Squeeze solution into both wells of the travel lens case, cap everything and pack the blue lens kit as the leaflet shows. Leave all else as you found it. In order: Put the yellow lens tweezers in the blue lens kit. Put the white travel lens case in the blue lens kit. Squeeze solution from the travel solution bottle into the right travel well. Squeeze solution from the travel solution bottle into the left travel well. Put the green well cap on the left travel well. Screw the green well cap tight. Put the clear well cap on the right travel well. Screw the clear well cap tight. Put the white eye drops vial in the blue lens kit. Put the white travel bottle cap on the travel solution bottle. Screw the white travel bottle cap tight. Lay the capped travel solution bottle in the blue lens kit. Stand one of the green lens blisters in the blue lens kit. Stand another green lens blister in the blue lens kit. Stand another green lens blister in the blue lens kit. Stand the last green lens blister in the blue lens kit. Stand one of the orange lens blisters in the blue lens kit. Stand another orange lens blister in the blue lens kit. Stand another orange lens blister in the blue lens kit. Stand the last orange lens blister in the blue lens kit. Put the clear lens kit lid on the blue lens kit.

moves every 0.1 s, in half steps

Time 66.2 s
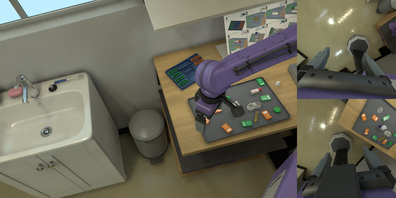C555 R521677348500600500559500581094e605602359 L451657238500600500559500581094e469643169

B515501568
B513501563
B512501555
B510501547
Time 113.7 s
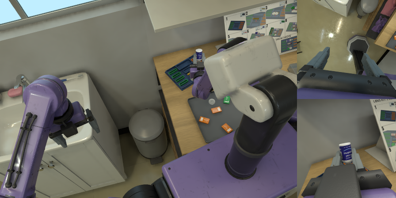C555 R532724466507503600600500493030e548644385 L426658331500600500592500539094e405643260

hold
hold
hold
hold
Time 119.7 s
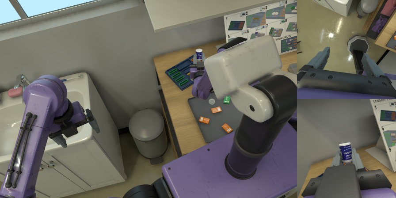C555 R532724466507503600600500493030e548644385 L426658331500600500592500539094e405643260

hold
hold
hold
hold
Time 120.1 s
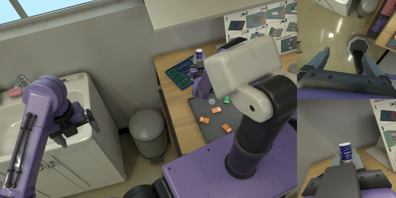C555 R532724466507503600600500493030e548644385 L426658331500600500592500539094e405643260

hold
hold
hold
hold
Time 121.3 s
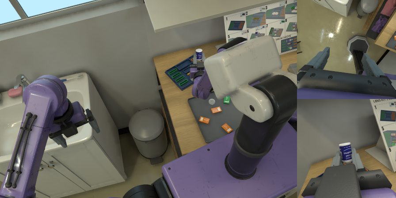C555 R532724466507503600600500493030e548644385 L426658331500600500592500539094e405643260

hold
hold
hold
hold
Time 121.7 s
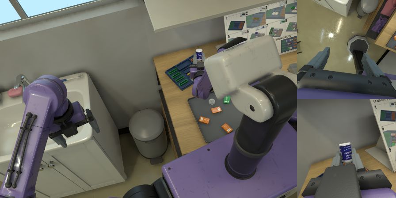C555 R532724466507503600600500493030e548644385 L426658331500600500592500539094e405643260

hold
hold
hold
hold
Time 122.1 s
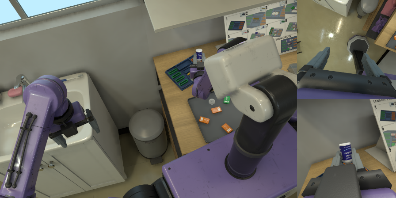C555 R532724466507503600600500493030e548644385 L426658331500600500592500539094e405643260

hold
hold
hold
hold
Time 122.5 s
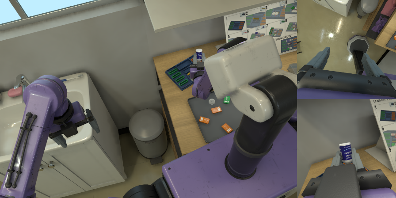C555 R532724466507503600600500493030e548644385 L426658331500600500592500539094e405643260

hold
hold
hold
hold
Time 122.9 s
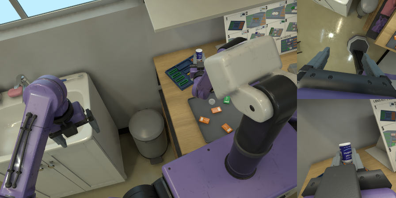C555 R532724466507503600600500493030e548644385 L426658331500600500592500539094e405643260

hold
hold
hold
hold
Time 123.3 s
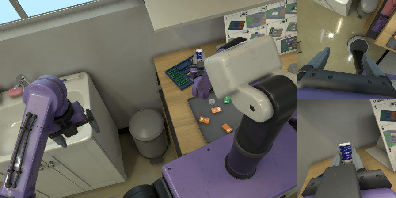C555 R532724466507503600600500493030e548644385 L426658331500600500592500539094e405643260

hold
hold
hold
hold
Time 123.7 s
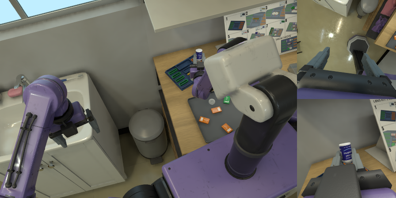C555 R532724466507503600600500493030e548644385 L426658331500600500592500539094e405643260

hold
hold
hold
hold
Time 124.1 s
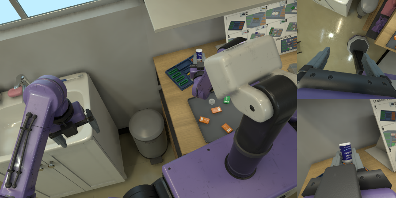C555 R532724466507503600600500493030e548644385 L426658331500600500592500539094e405643260

hold
hold
hold
hold
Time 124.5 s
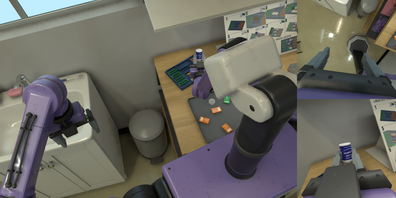C555 R532724466507503600600500493030e548644385 L426658331500600500592500539094e405643260

hold
hold
hold
hold
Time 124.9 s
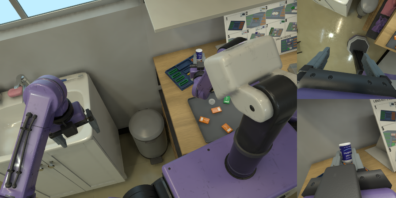C555 R532724466507503600600500493030e548644385 L426658331500600500592500539094e405643260

hold
hold
hold
hold
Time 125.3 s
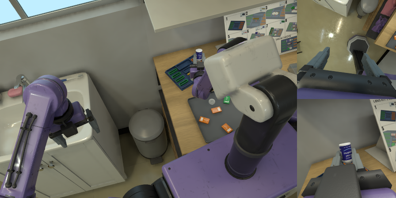C555 R532724466507503600600500493030e548644385 L426658331500600500592500539094e405643260

hold
hold
hold
hold
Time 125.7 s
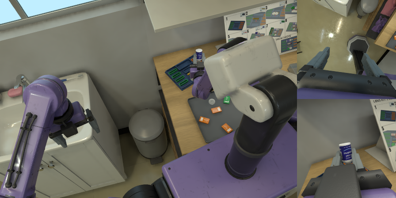C555 R532724466507503600600500493030e548644385 L426658331500600500592500539094e405643260

hold
hold
hold
hold
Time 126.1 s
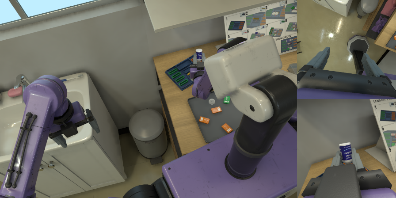C555 R532724466507503600600500493030e548644385 L426658331500600500592500539094e405643260

hold
hold
hold
hold
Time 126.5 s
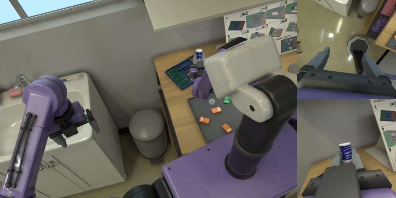C555 R532724466507503600600500493030e548644385 L426658331500600500592500539094e405643260

hold
hold
hold
hold
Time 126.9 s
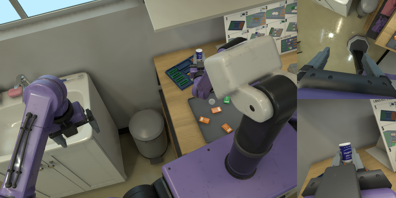C555 R532724466507503600600500493030e548644385 L426658331500600500592500539094e405643260

hold
hold
hold
hold
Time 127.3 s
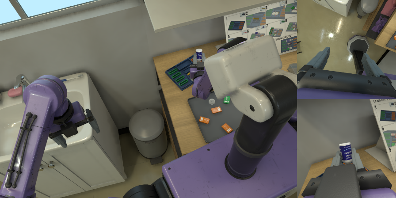C555 R532724466507503600600500493030e548644385 L426658331500600500592500539094e405643260

hold
hold
hold
hold
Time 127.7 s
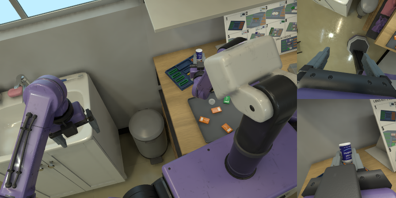C555 R532724466507503600600500493030e548644385 L426658331500600500592500539094e405643260

hold
hold
hold
hold
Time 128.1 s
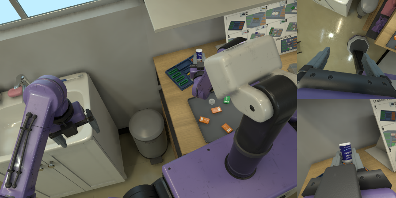C555 R532724466507503600600500493030e548644385 L426658331500600500592500539094e405643260

hold
hold
hold
hold
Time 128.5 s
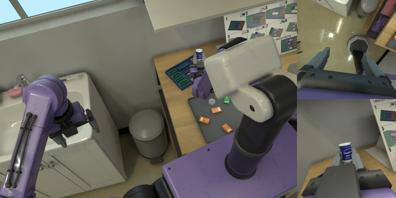C555 R532724466507503600600500493030e548644385 L426658331500600500592500539094e405643260

hold
hold
hold
hold
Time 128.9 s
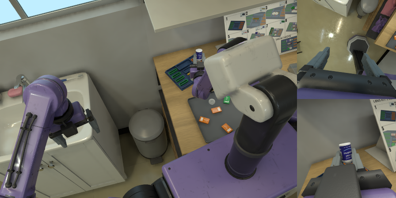C555 R532724466507503600600500493030e548644385 L426658331500600500592500539094e405643260

hold
hold
hold
hold
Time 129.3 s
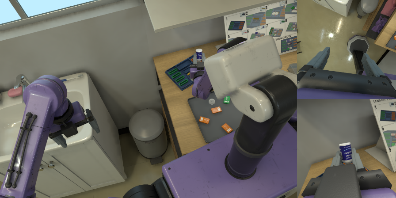C555 R532724466507503600600500493030e548644385 L426658331500600500592500539094e405643260

hold
hold
hold
hold
